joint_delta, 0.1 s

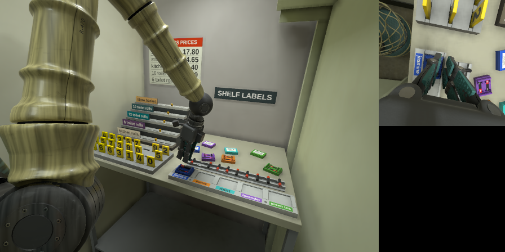R joints 159 1 -56 132 45 -48 -133, 410 -530 916, 19 18 -97, 69 -72 0, 14. Torso joints 467. Camera -212 -368 1249, 92 -26 -30, -26 -96 4

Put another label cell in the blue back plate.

R486488491498537501560508
